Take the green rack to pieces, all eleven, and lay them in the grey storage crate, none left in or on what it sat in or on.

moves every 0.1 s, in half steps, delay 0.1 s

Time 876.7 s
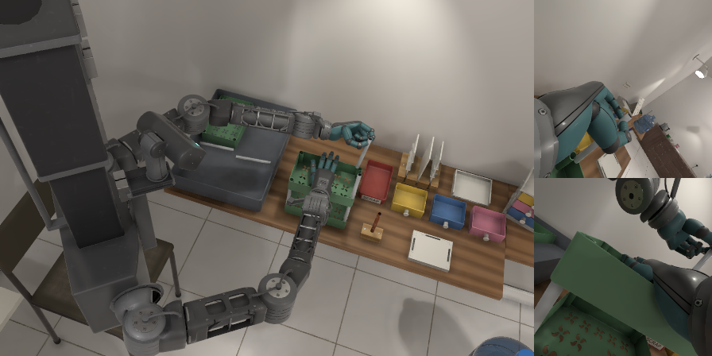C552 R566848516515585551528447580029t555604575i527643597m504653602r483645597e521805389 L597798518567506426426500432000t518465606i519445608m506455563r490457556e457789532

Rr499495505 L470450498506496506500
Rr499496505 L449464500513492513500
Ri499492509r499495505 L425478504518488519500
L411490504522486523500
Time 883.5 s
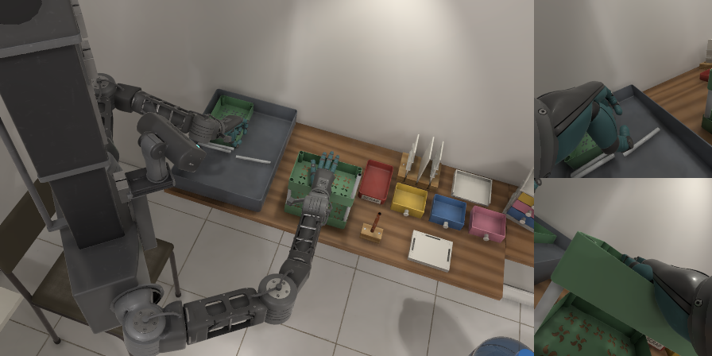C552 R566848516515585551528447580029t555604575i527643597m505653602r482646597e521805389 L499836552541591504459522411013t517473606i518433608m506456574r490460566e381794557

L563436455473518479500e527480504
Ri499490510 L563438455473518479500e531480503
L563436455473518479500e534482503
L563438455473518479500
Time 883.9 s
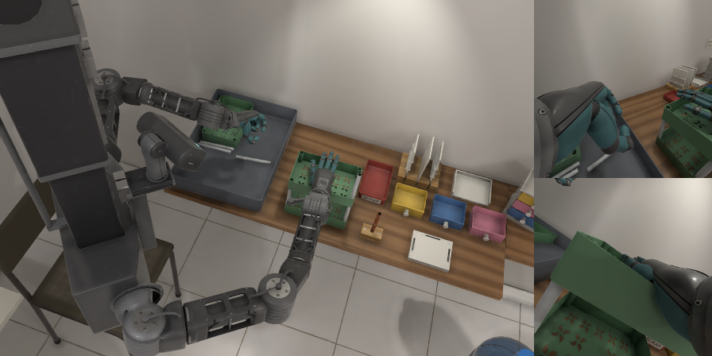C552 R567848516515585551528447580029t555604575i527643597m505653602r483646597e521805390 L514821542553582480450511414013t517473606i518433608m506456574r490460566e388789558

L563442455473518479500
L564442457475518477500
L567452454473518479500
Rr499495505 L571468450473518479500
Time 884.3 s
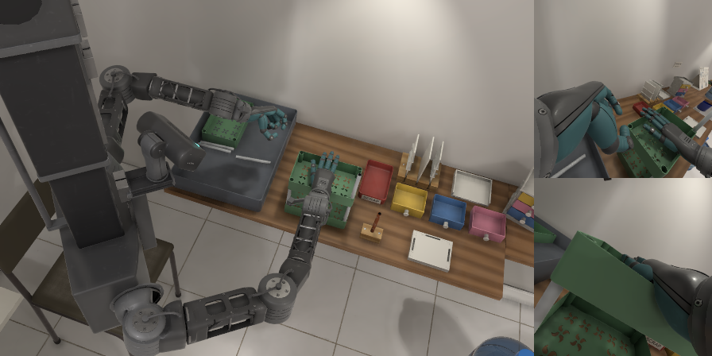C552 R567848516515585551528447580029t555604575i527643597m505653602r483645597e521805390 L529806532561567457440504420013t517473606i518433608m506456574r490460566e397786558

L574486444475516477500e564494493
Ri498490510r499495505 L578504440476516479500
L583516438475516480500
L584524437475516480500
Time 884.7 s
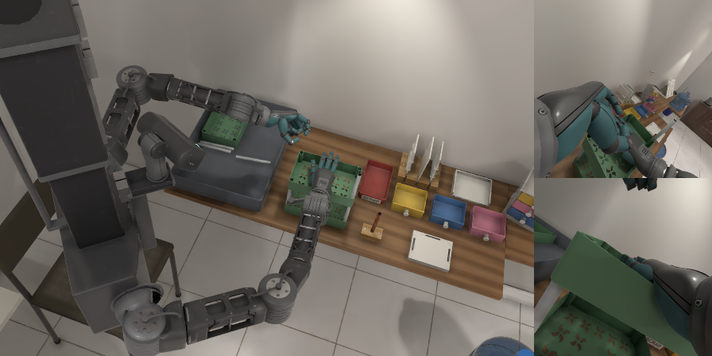C552 R566848516515585551528447580030t555604575i527643597m505653602r482645597e521805389 L549801518563544436429499430013t517473606i518433608m506456574r490460566e416786556

Ri499490510m499500500 L584526437476516481500
L584528437476516481500
L584526437478514480500
L581526440476514481500
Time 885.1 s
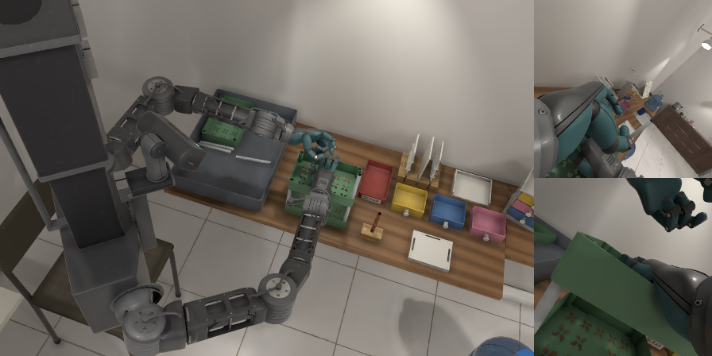C552 R566848516515585551528447580030t555604575i527643597m504654602r482645597e521805389 L566804506559525423421498438013t517473606i518433608m506456574r490460566e430792552

Rr500496505 L570524448479512484500
L547516462486508489500
Rm500500501 L524512479493504493500
L506508492
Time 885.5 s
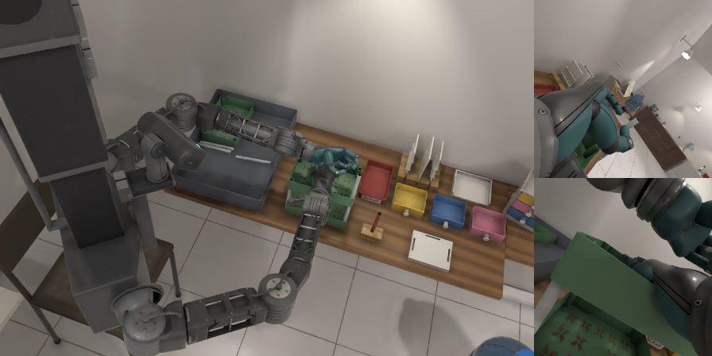C552 R566848516515585551528447580030t555604575i527643597m504654602r482645597e521805389 L581807495554506416416499446013t517473606i518433608m506456574r490460566e447798542

hold
Ri499491510m500497503
Rm501496504
Rm501497502
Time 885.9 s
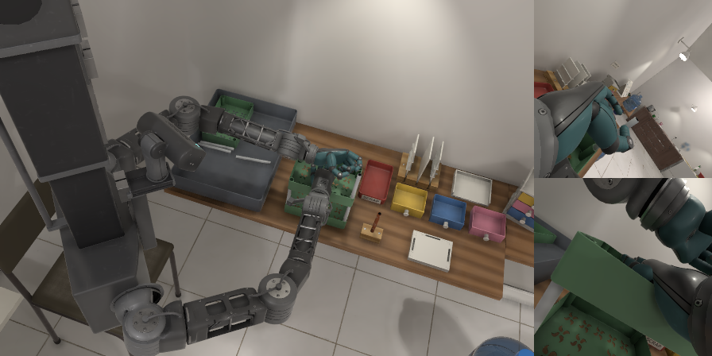C552 R566848516515584551528447580030t555604575i527643597m504655601r482645597e521805389 L583808494553505416415500447013t517473606i518433608m506456574r490460566e448799540

Ri499491510m501499500 L494504497499500501500
Ri499491509 L497504497
Ri499491510m500501499
hold
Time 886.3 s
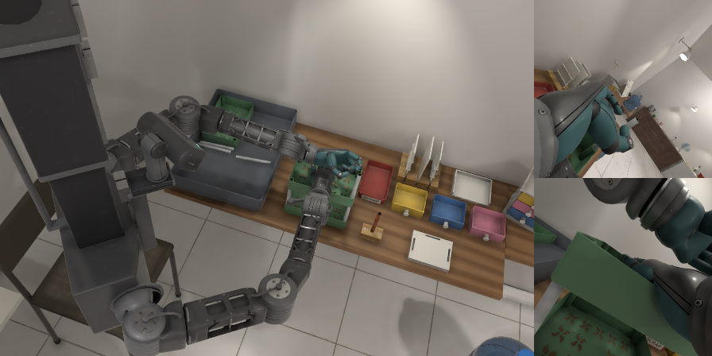C552 R566848516515584551528447580030t555604575i527645596m505652602r482645597e521805389 L583808494553504416415500447013t517473606i518433608m506456574r490460566e449798540

Ri500492509
Ri499489511
Rr501495505
L497506491
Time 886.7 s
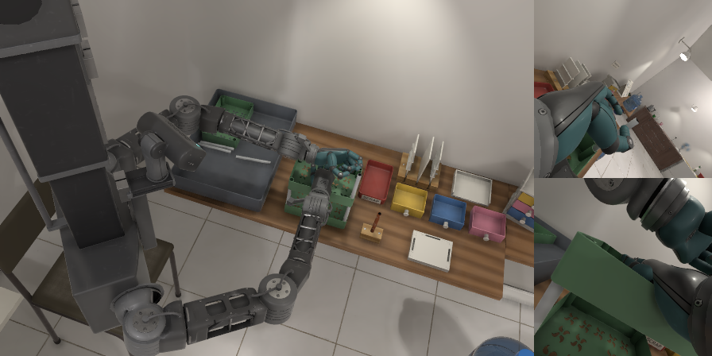C552 R566848516515584551528446580030t555604575i527644596m505653602r482645597e521805389 L583808494553504416415500447013t517473606i518433608m506456574r490460566e449798540

Ri500490510 L500506486
L506506477
L510506470
Ri499490510 L509506472
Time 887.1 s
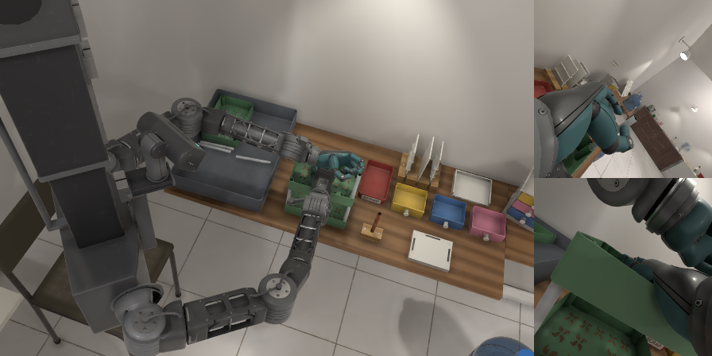C552 R566848516515585551528447580030t555604575i527643597m505653602r483645598e521805389 L585808491553504415415500447013t517473606i518433608m506456574r490460566e450799539

L504506479
Rr500496504
Rr499496504
hold
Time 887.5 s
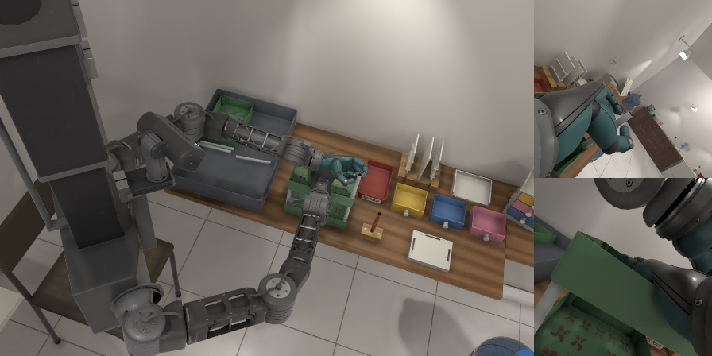C552 R566848516515585551528447580030t555604575i527643597m505653602r483644598e521805389 L587808488553504416415500447013t517473606i518433608m506456574r490460566e453802537

Rr499495505 L496504496t500495500i500505500
hold
Li500505500
Rr500495506 Li501505500
Lt500499500i501505500
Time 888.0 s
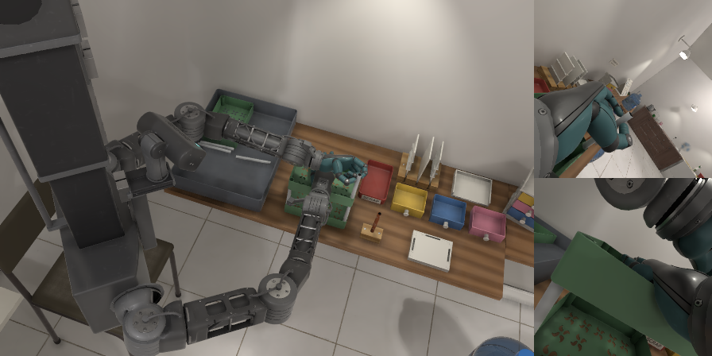C552 R566848516515585551528447580030t555604575i527643597m505653602r482644598e521805389 L587808488553504416415500447006t518468606i518438608m506456574r490460566e453801536

Rr500496505 Lt500499500i501505500
Rr500496505 Lt500497500i500500499
Lt500497500i500499499
Rr500496505 Lt500496500
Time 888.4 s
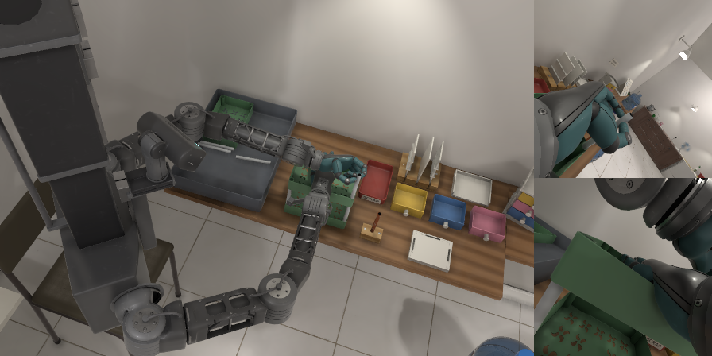C552 R566848516515585551528447580029t555604575i527643597m505653602r482645597e521805389 L587808488553504416415500447002t517466606i519441608m506456574r490460566e453801536

Rr500496504 Lt500500499i500502500
Rr500495505 Lt500498498i500505498m500500498r500500498
Lt501496497i501507497m500500497r500500497
Li501507497m500500497
Lt501495498i501507497m500500497r500500497
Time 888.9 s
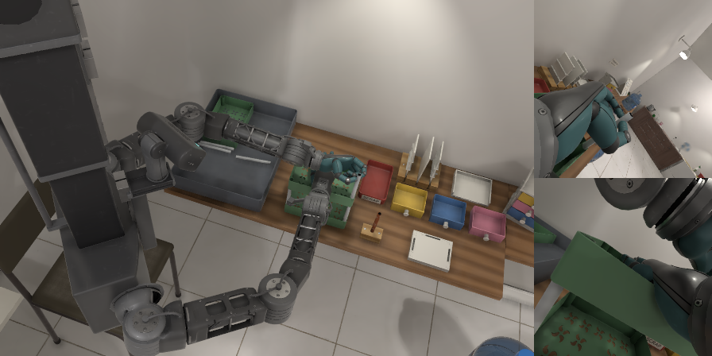C552 R566848516515585551528447580029t555604575i527643597m505653602r482645597e521805389 L587808488553504416415500447000t518464605i518442607m507456572r490460564e453801536

Lm500500497r500500497
Lt500494498m500500497
Ri499491509 Lm500500497r500500497
Lt501491496i502510495m500500497
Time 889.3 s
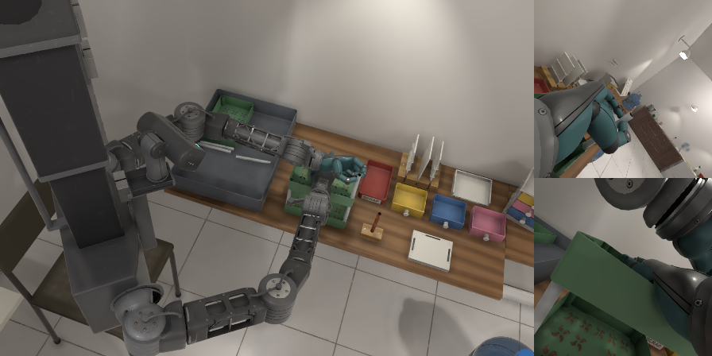C552 R566848516515585551528447580029t555604575i527643597m505653602r482645597e521805389 L587808488553504416415500447000t517464606i518443608m507456568r490460561e453801536

Lt502487492i503514491m500500497r500499497
Lt502486492m500500497
L493500496i503515490m500499498r500499498
L493498496m500499498r500499499
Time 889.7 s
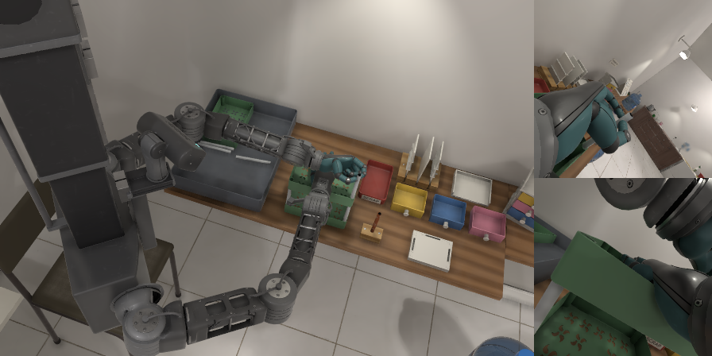C552 R566848516515585551528447580030t555604575i527643597m505653602r482645597e521805389 L587808488553505416415500447000t518463605i519443608m507456564r490459557e453802536

Rr500496505 L494494497r500499499
L494492497
L494490497
L496488496
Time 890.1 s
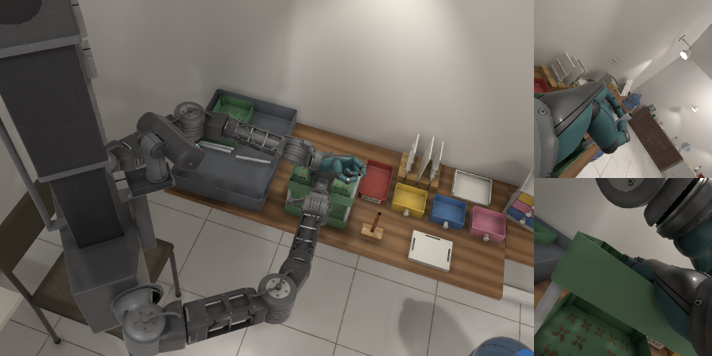C552 R566848516515585551528447580030t555604575i527644596m505653602r482646596e521805389 L587808488553505416416499447000t516463605i519443608m507455563r490458556e453801537

L496486496
L494486497
Ri500490510 L494486497
L494488497
